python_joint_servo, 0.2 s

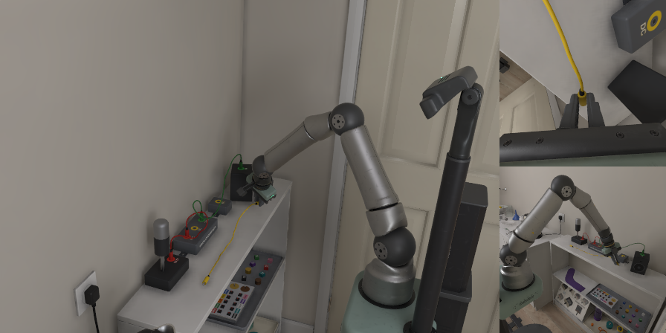R joints 37 33 17 105 -59 35 -39, 542 -306 60, 18 -46 -87, 85 -38 37, 12. Torso joints 488. Camera 10 1392 1069, 29 -85 -44, -94 -33 3
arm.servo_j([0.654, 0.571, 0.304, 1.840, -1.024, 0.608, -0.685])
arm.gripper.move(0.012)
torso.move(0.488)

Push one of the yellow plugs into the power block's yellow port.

arm.servo_j([0.677, 0.539, 0.313, 1.845, -0.981, 0.525, -0.610])
arm.gripper.move(0.000)
